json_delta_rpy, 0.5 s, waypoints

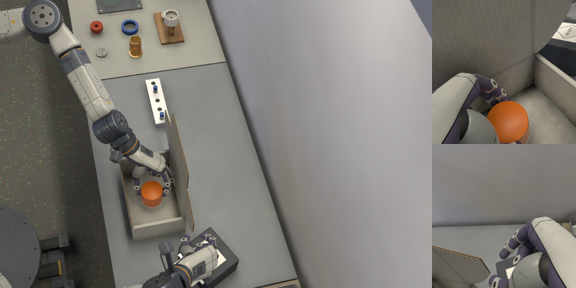R 682 -355 182, 6 78 -62, 100 -7 0, 14, tips 15 26 124, 15 67 125, 6 44 74, -10 40 66, -21 39 59. L 613 -148 64, -8 -43 -90, -98 19 0, 52, tips 15 -13 124, 24 -79 125, 6 -80 125, -10 -43 56, -22 -42 50. Camera 488 -866 1503, 20 49 -85, 97 -25 8

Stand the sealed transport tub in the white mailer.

{"right": {"position": {"x": 0.2, "y": 0.3, "z": 0.1}, "thumb": {"thumb_x": -0.4, "thumb_y": 0.3, "thumb_z": -0.5}, "index": {"index_x": -0.2, "index_y": 0.4, "index_z": 0.0}, "middle": {"middle_x": 0.0, "middle_y": -0.1, "middle_z": -0.2}, "ring": {"ring_x": 0.0, "ring_y": 0.1, "ring_z": 0.4}, "little": {"little_x": 0.2, "little_y": -0.3, "little_z": 0.7}}, "left": {"position": {"x": -0.1, "y": -0.3, "z": -5.5}, "grip": 0.64, "thumb": {"thumb_x": 0.5, "thumb_y": 6.4, "thumb_z": 0.0}, "index": {"index_x": -0.1, "index_y": -6.1, "index_z": 0.4}, "middle": {"middle_x": 0.1, "middle_y": -6.1, "middle_z": 0.3}, "ring": {"ring_x": -0.1, "ring_y": -0.2, "ring_z": -0.1}, "little": {"little_x": 0.4, "little_y": 0.0, "little_z": -0.1}}}
